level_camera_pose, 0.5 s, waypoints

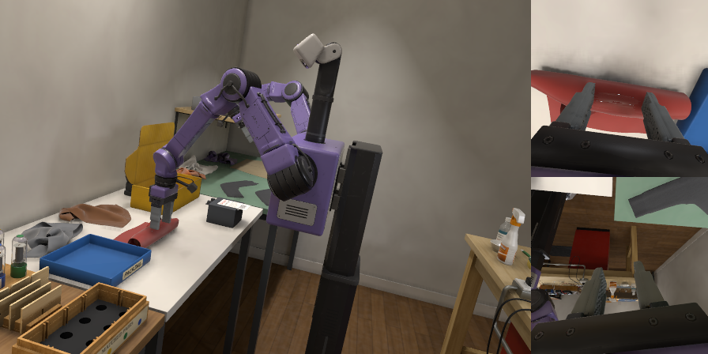R -22 256 1879, 65 75 -11, 1 14 99, 40. L -258 486 1282, 0 100 0, -26 0 -97, 66. Base. Camera 554, 4 22 98, 99 -17 0
R495564720565575489501514599040 L436621571500600500474500403066 B500500500

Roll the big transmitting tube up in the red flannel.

L433624571
